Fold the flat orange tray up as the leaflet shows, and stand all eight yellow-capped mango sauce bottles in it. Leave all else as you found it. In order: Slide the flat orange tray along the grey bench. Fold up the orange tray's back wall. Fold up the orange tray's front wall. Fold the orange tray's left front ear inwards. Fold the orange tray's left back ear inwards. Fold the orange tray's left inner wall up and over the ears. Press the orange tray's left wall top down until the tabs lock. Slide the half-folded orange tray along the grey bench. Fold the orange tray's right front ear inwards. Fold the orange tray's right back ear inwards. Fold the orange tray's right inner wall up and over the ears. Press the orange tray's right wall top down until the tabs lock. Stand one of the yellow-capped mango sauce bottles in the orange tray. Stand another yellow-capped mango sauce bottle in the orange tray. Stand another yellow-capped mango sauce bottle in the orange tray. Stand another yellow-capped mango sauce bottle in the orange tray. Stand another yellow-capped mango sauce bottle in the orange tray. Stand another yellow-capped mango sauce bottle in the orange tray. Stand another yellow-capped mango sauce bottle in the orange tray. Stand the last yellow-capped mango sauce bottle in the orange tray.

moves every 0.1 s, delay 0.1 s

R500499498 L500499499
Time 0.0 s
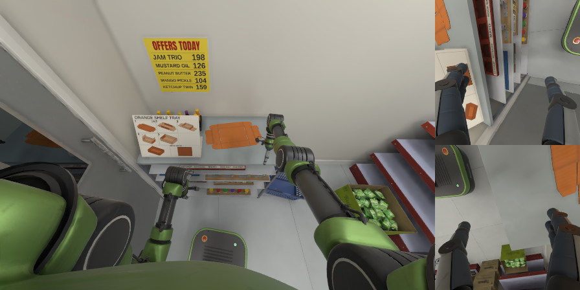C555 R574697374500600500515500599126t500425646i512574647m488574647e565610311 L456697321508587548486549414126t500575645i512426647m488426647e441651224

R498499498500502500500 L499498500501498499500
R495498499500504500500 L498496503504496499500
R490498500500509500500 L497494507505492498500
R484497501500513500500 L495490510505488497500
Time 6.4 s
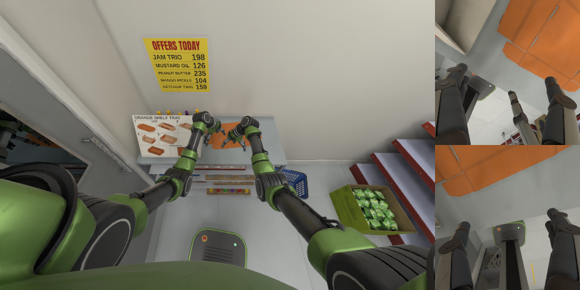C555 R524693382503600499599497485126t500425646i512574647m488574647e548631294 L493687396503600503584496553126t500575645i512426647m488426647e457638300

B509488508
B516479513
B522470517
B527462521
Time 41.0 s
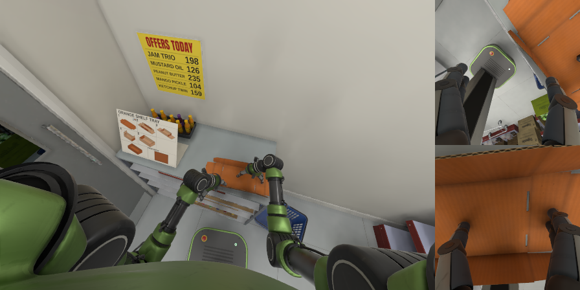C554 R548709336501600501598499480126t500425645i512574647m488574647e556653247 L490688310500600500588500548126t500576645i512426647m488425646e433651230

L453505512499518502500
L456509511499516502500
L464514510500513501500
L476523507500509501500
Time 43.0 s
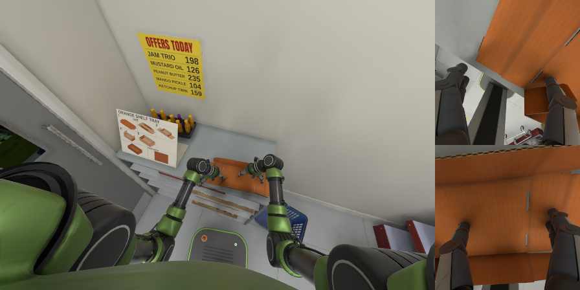C554 R548709336501600501598499480126t500425646i512574647m488574647e556653246 L490706330496600499597504523126t500576646i512426647m488425646e444654246

L513500479
L507499487
L503500494t500499499
hold
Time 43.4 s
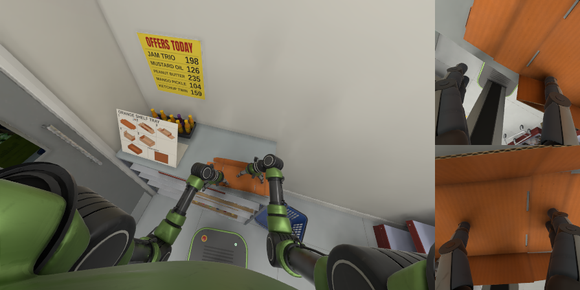C554 R548709336501600501598499480126t500425646i512574647m488574647e556653247 L494706323497600499597503523126t500576646i512426647m488425646e442654242

L500500500
hold
L500499501
L498495505
L496490511
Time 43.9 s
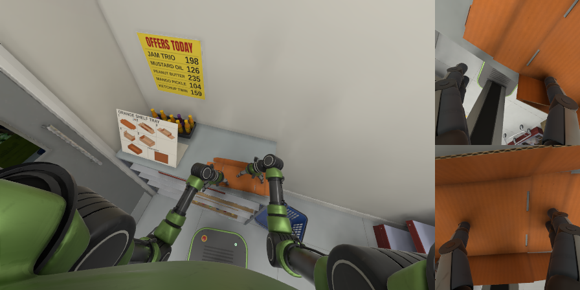C554 R548709336501600501598499480126t500425646i512574647m488574647e556653247 L494706323497600499597503523126t500575645i512426647m488425646e441654242

L492480514
L490472515
L488466517
L488465519
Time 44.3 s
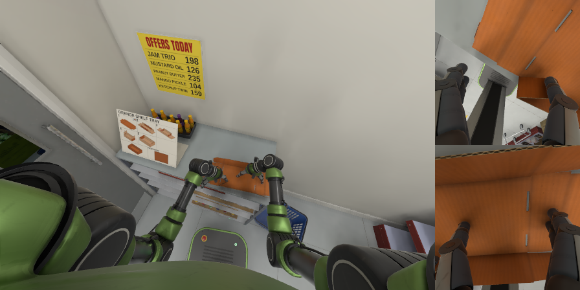C554 R548709336501600501598499480126t500425646i512574647m488574647e556653247 L492701327497600499597503523126t500575645i512426647m488425646e443654245

L488472525
L489481532
L489491543
L488497552
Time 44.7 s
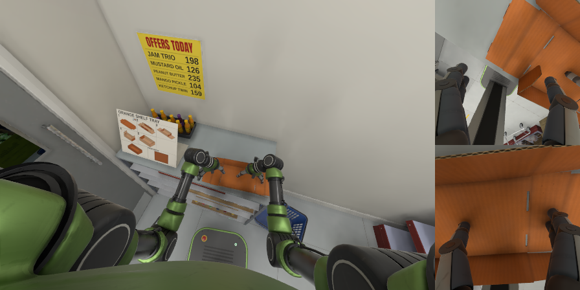C554 R548709336501600501598499480126t500425646i512574647m488574647e556653247 L488690336497600499597503523126t500575645i512426647m488425646e446654252

L488500558
L487501559
L489503553
L490506544
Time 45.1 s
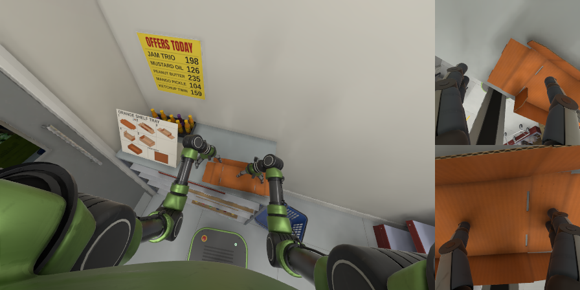C554 R548709336501600501598499480126t500425646i512574647m488574647e556653246 L483690354497600499597503522126t500575645i512426647m488425646e450652269

Rt500507502 L493514531
Ri500498502 L495523521
L497532510
L498535503
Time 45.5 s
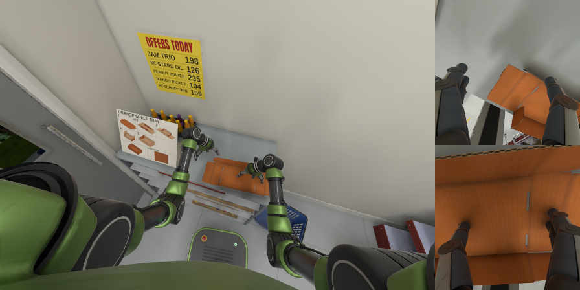C554 R548709336501600500598499480126t500425645i512574647m488574647e556653246 L480694367497600499597503523126t500575645i512426647m488425646e451649280

Ri500497501 L497530495
L496522488
Rt500506503 L494513477
L493505469
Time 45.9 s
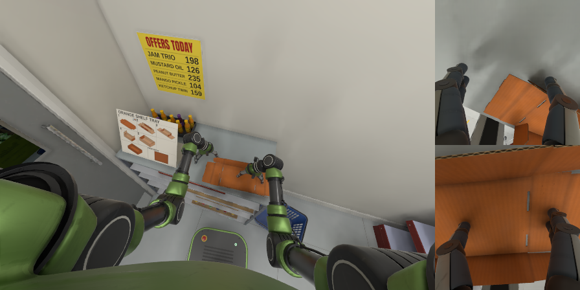C554 R548709336501600501598499480126t500425645i512574647m488574647e556653246 L479705367497600499597503523126t500575645i512426647m488425646e450650278

L498502463
L505500461
Ri500497500 L516500464
L524500469
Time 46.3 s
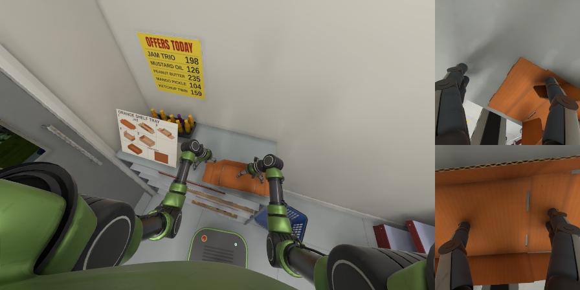C554 R548708336501600501598499480126t500425645i512574647m488574647e556653246 L478706355497600500597503523126t500575645i512426647m488425646e448653267

L532500478
L537500487t500501500
L539500499
L538500507
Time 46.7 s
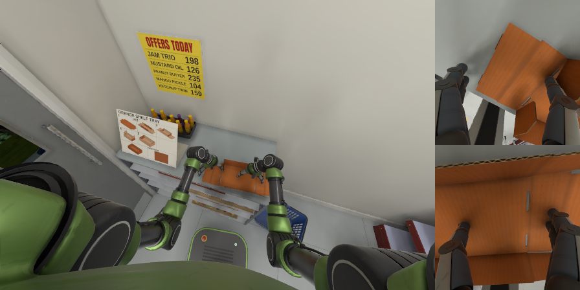C554 R548709336501600501598499480126t500425645i512574646m488574647e556653247 L488706347496600500597504523126t500575645i512426647m488425646e449654261

L530500512
L521500512
Ri500497502 L512499509
hold
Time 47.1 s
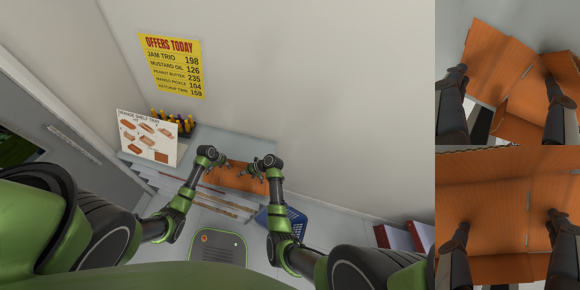C554 R548709336501600500598499480126t500425645i512574646m488574647e556653246 L499707350496600499597504523126t500575645i512426647m488425646e452653266

hold
hold
R500509496 L496496495
R499509497 L491490492
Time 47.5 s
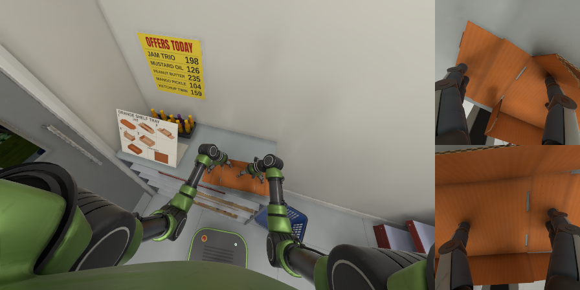C554 R548709336501600501598499480126t500425645i512574647m488574647e556653246 L500706351497600499597503523126t500575645i512426647m488425646e453652268

L487481490
L484473490
L482467492
L479466492
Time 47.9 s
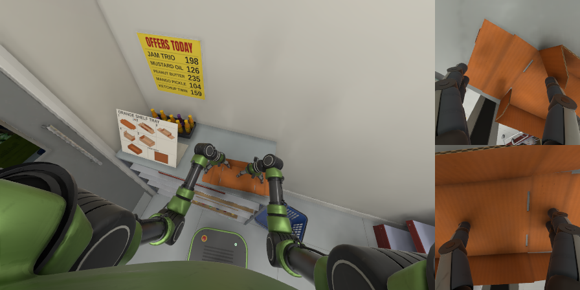C554 R547709336501600501598499480126t500425646i512574647m488574646e556653247 L496699348497600500597503523126t500575645i512426647m488425646e451653265

L474472495
Rm500497501 L468480496499500501500
Ri500496501 L458490499499500502500
L450497500
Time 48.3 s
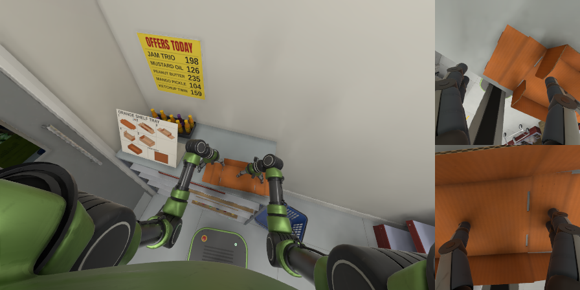C554 R547709336501600501598500480126t500425646i512574647m488574646e556653247 L486690346497600499597503523126t500576645i512426647m488425646e449653262

L443500501499500503500
L442502501
L448504501
Rt500505502 L456508500500500502500
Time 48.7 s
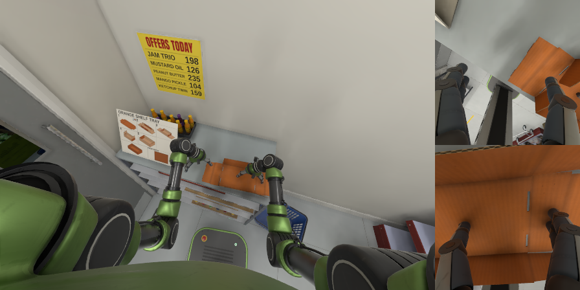C554 R547709336501600501598500480126t500425646i512574646m488575646e556653247 L467690346494600499597506523126t500576645i512426647m488425646e446654260

L468515500
Ri500495502 L479523500500500502500
L490532500
Rm500496502 L496536500
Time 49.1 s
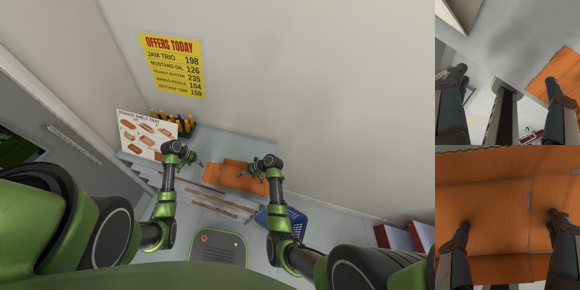C554 R548709336500600501598500480126t500425646i512574646m488575646e556653247 L456696346493600498597507522126t500576645i512426647m488425646e445654259

L500532500
L501525500
L503516499
L505511498
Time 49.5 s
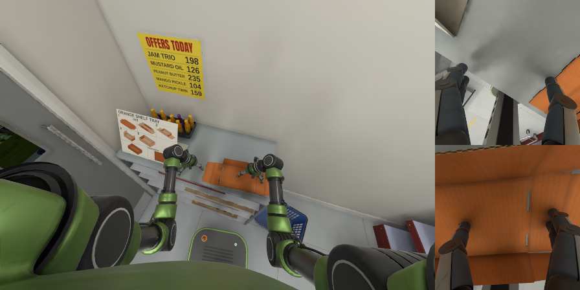C554 R548709336501600501598500480126t500425646i512574646m488575647e556653247 L456706346492600498597508523126t500576645i512426647m488425646e445654258

L508505498
Rt500504502 L510504497
Ri500495503 L509504497
Rm500495502 L507504497
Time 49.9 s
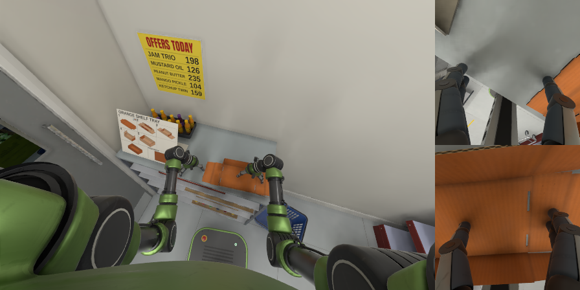C554 R548709336501600501598500480126t500426646i512574646m488575647e556653247 L458707347493600500597506523126t500571647i512426647m488425646e446654257

L505502497t500507497
Ri500494502 L504500497t500509497
Rt500503501 L504497497t500510496
Rm500495501 L505494497t500511495
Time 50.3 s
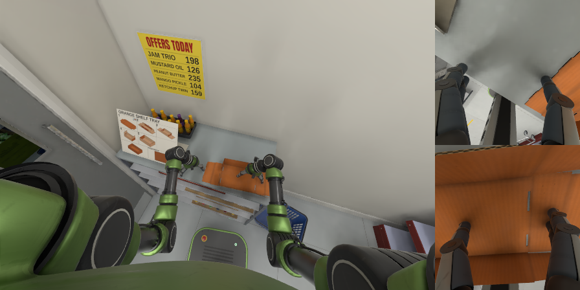C554 R548708336501600501598499480126t500426646i512574647m488575647e556653247 L458707346493600500597506524126t500569648i512426647m488425646e446654256

L506490497t500512494
Rt500503501 L508487497t500514494
Rm500495502 L510483496t500516493
L513481495t500517493
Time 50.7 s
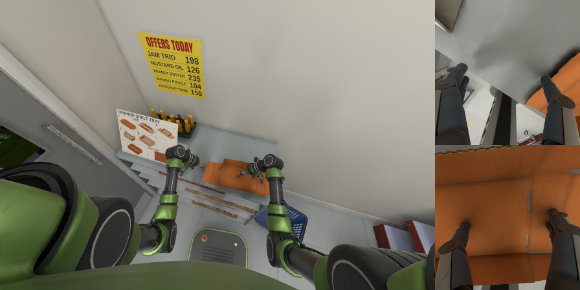C554 R548709336501600501598499480126t500426646i512574647m488574646e556653247 L459704346492600499597508524125t500568648i512426647m488425646e446654256

L516483495t500519492
Rt500502501 L516486495t500520491
Ri500494501 L511488496t500520490
L503489499t500519490
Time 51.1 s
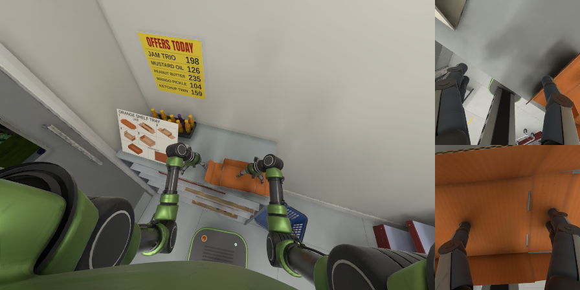C554 R548709337501600501598499480126t500426646i512574647m488574646e557653247 L463697345493600499597507524126t500573647i512426647m488425646e446654257

Rt500502501 L495494502t500512493
Rm500495502 L489498504t500494503
L484509503t500488506
Ri500496502m500496502 L481518504t500488506
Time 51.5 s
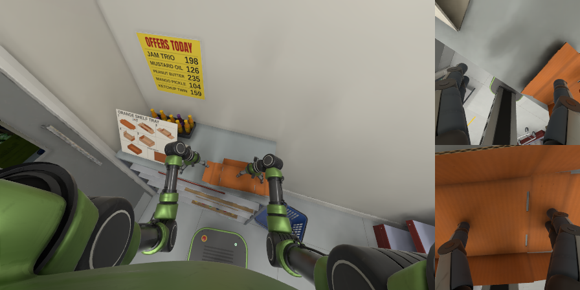C554 R547709336501600500598499480126t500424645i512573646m488573647e556653247 L460695345493600499597508523126t500585640i512426647m488425646e445654257

L484525503t500493504
L489527502
Ri500496502 L497523500
L502516499
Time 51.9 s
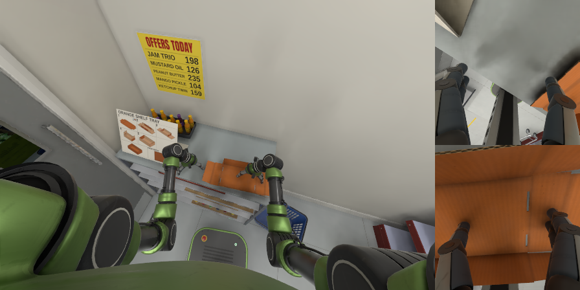C554 R548709336501600500598499480126t500425645i512573647m488574647e556653247 L455704346493600498597508523126t500576645i512426647m488425646e445654258

Ri500497502 L504509499
Rt500503502
hold
Ri500497501m500496501
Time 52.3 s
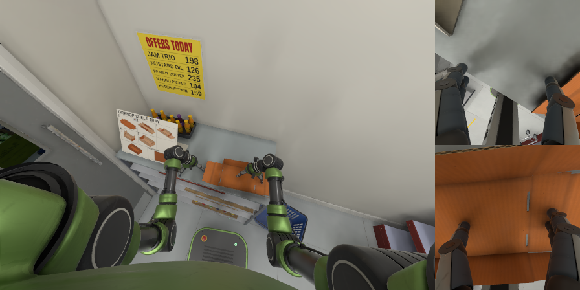C554 R548708336501600500598499480126t500425646i512573647m488573647e556653247 L456707346492600499597508523126t500575646i512426647m488425646e445654257

Rt500503501m500497501
L501500500t500495500i500504500m500505500
L506500499500500499500i500505500
L512500499i500505500m500505500
L515497499500500498500t500496500i500504500m500504500
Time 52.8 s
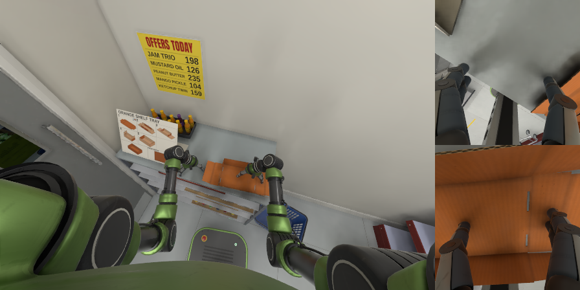C554 R548709336501600501598499480126t500425646i512574647m488574647e556653247 L457707346493600499597507523125t500572646i512430647m488430647e445654257

Rt500503501 L516493499501500498500t500496500i500505500m500505500
Ri500497500 L517490498501500497500t500497500m500504500
L520490497501500497500t500498499i500504500m500504500
L522495497t500498499i500504500m500504500
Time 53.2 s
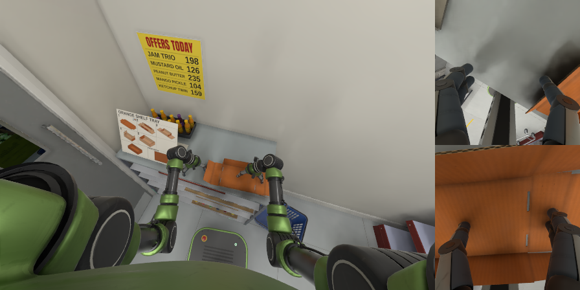C554 R548709336501600501598499480126t500425645i512574647m488574647e556653247 L462705346495600499597505523113t500565647i512435647m488435647e446654256

Ri500498501 L523501497500501498500t500499499i500504500m500504500
L523507497499502499500t500498499i500504500m500504500
L521507498500503499500t500497500i500504500m500504500
L518506499500503499500t500496500i500504500m500504500
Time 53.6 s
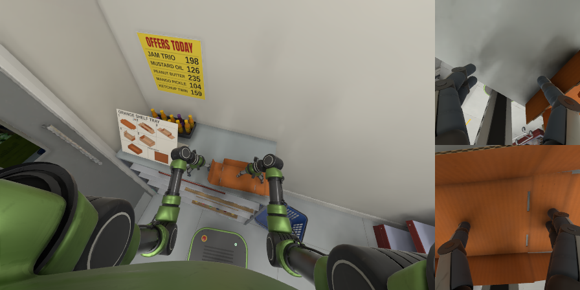C554 R548709336501600500598499480126t500425645i512574646m488574647e556653247 L470704345498600500597502522104t500561646i512440647m488440647e446654256

L514505500501503498500t500496500i500504500m500504500
L510502500501504494500t500497499i500504500m500504500
L508499500502504490500t500498499i500504500m500504500
Ri500497502 L507496499503504486500t500498499i500504500m500504500
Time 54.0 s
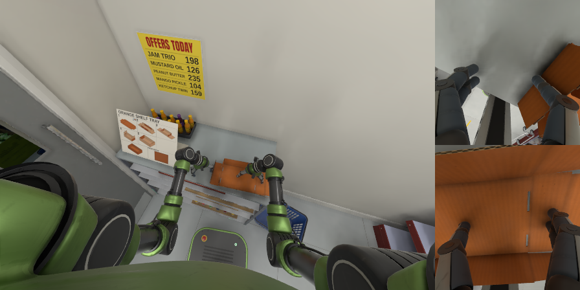C554 R548709336501600500598499480126t500425645i512574646m488574646e556653247 L475706345501600501598499519089t500551646i512444647m488444647e446654256

L508495498504504483500t500496500i500504500m500504500
L509495497504504482500t500495500i500505500m500505500
Rt500502501 L512495495505504481500t500495500i500505500m500505500
L514495494506504481500t500495500i500505500m500505500
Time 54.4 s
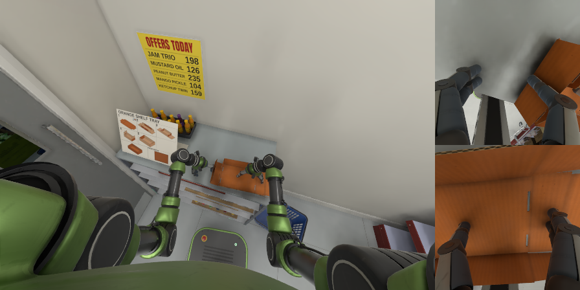C554 R548709336501600500598499480126t500425645i512574647m488574646e556653247 L478704345519598504597480514076t500542646i512449647m488449647e446654254

L515495493507504480500t500495500i500505500m500505500
L515496492507504480500t500495500i500505500m500505500
L515498491507504480500t500496501i500505500m500505500
Ri500497501 L515499490508504480500t500496501i500505500m500505500
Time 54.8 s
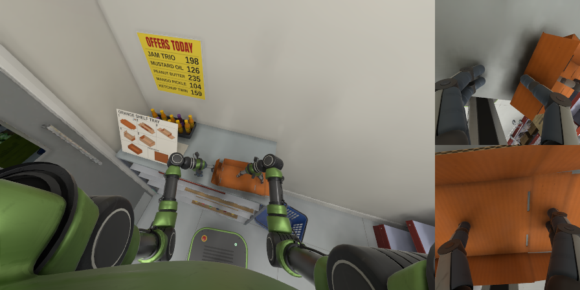C554 R548709336501600501598499480126t500425645i512574647m488574647e556653247 L483702344542590511590457508058t500530645i512455647m488455647e446654250

L514499490509504481500t500497501i500505500m500505500
L512498489510504482500t500497501i500505500m500505500
L511496490511504483500t500497501i500505500m500505500
L511493490511505485500t500497501i500505500m500505500
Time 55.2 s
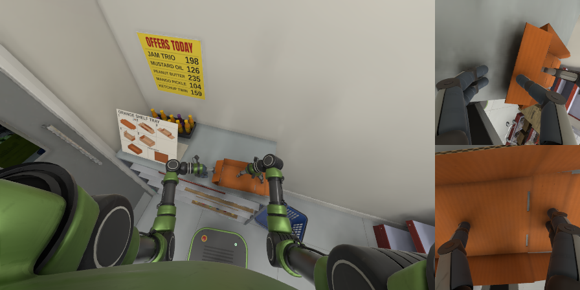C554 R548709336501600501598499480126t500425645i512574647m488574647e556653247 L488701341562577517578438498045t500523645i512460647m488460647e446654247

L511489489511506488500t500496501i500505500m500505500
L512487489510506492500t500495500i500505500m500505500
Rt500502502 L515486489509505496500t500495500i500505500m500505500
Ri500498500 L518490489507504503500t500495500i500505500m500501500
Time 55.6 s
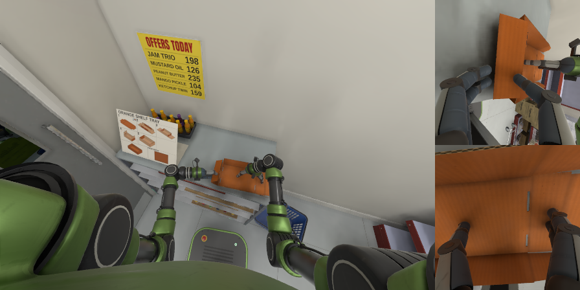C554 R548709336501600501598499480126t500425645i512574647m488574647e556653247 L492697337574564522567428485035t500518646i512466647m488466647e446654244

L520496490505502509500t500495500i500505500
R499509497t500502501 L519502492503500515500t500495500i500505500
L517507494502499519500t500494500i500500499
L513511496501498521500i500499500
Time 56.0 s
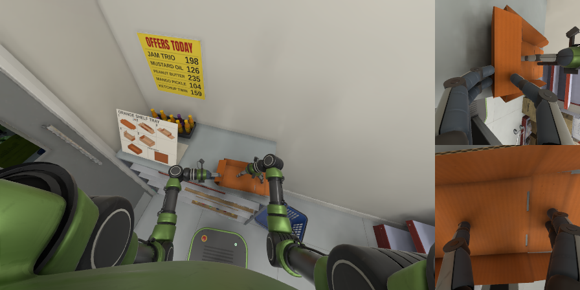C554 R548708336501600501598500480126t500425646i512573646m488574647e556653247 L498695334569568525572435477028t500513646i512470647m488466647e445654239

R499507497t500502500i500499501 L509514497501499522500t500492499
R499499497 L505515498502500522500t500495498i500502500m500502500
R499491497 L503515499502500521500t500493496i500505499m500505499
R499490497m500498501 L501515499501500516500
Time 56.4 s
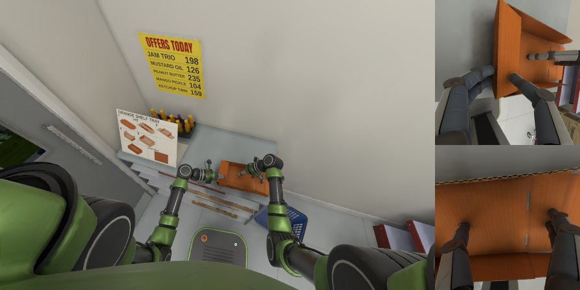C554 R547708336501600500598499480126t500425646i512573647m488573647e556653247 L501697333550582527586455477026t500511647i512470647m488467647e443653238

Ri500501500m500501500
Rt500499499m500503499 L498516499
L498516499
hold
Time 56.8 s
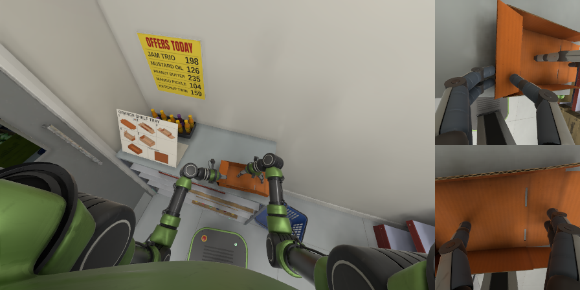C554 R547706335502600500598498480126t500426646i512574647m488573647e555653247 L502697333541587529591465476024t500512645i512472646m488471646e442653238

Rt500499500
hold
R499500502
R499501503
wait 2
